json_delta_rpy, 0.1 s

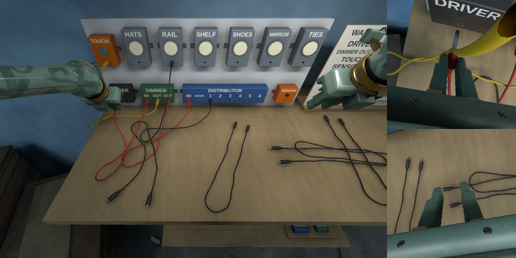R 509 -312 206, 51 1 -86, 0 -100 -1, 26. L 673 290 70, 53 1 -85, 0 -100 -1, 12. Base. Head 0 45. Camera 158 0 469, 71 0 -71, 0 -100 0

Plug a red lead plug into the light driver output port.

{"left": {"position": {"x": 2.7, "y": -1.0, "z": -0.8}, "rotation": {"roll": 0.0, "pitch": -0.4, "yaw": 0.3}, "grip": 0.00}}
